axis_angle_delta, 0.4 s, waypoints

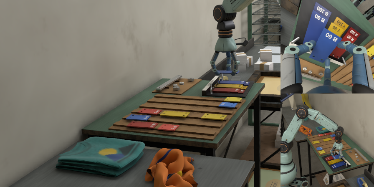R 398 -228 78, -2 2 -100, -8 100 2, 63, tips 0 -42 147, 32 20 146, -33 20 146. Base. Camera -177 1688 559, 45 -85 -27, -89 -45 -7

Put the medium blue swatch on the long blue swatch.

position: 0.6 -4.1 -3.1; rotation: -0.99 -0.10 -0.06 0.6; gripper: 4.9; thumb: 0.0 0.6 -0.1; index: -0.2 -0.3 -0.1; middle: 0.1 -0.3 -0.1
base: 0.0 0.0 0.0
